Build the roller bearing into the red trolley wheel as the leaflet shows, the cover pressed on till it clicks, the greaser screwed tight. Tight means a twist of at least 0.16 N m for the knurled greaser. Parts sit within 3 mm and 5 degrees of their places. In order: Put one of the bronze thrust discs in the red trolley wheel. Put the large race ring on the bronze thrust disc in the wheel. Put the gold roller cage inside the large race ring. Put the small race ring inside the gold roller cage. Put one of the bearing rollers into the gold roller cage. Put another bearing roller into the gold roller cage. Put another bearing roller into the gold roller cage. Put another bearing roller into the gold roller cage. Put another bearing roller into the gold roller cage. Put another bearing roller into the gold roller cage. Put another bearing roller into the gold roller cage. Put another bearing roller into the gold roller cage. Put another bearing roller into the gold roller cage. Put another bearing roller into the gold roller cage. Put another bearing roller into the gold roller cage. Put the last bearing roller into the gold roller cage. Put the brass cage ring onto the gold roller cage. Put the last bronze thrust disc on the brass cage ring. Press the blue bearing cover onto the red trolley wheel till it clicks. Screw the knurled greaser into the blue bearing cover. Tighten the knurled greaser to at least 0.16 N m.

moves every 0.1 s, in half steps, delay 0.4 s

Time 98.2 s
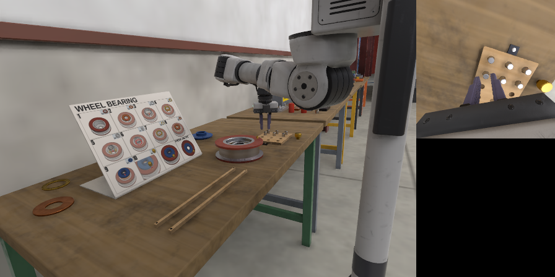C515 R565575545500600500600500493023e517500470

R499524496
R500524498
R500516500
hold
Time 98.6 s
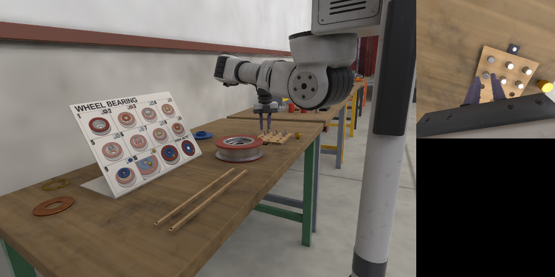C515 R565575545500600500600500493023e517500469

hold
R500500500500500500487
hold
hold
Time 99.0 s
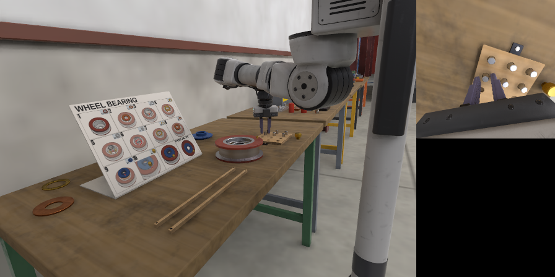C515 R565579544500600500600500493023e517502470

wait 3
R500494500
R500472500500500500497
R500446498500500500497
R492434489500500500497
